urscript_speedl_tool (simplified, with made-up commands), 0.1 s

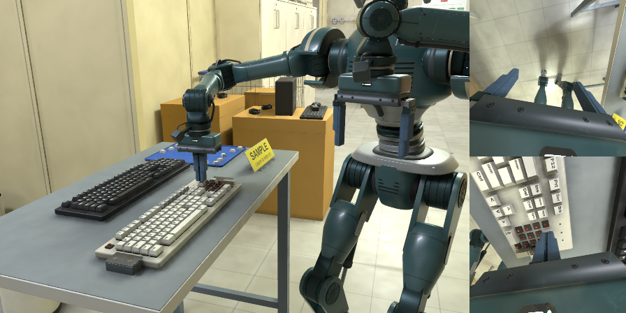R -103 369 1100, 0 100 0, -93 0 36, 3. L 233 191 725, 0 100 0, -72 0 70, 110. Base. Camera 419, -1 28 96, 100 3 0

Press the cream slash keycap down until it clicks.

right: speedl(in_tool([0.000, 0.000, 0.000, 0.00, 0.00, 0.00]), a=5)
right: rq_move(254)
left: speedl(in_tool([0.000, 0.000, 0.000, 0.00, 0.00, 0.00]), a=5)
left: rq_move(0)
set_base([0.000, 0.000, 0.00])
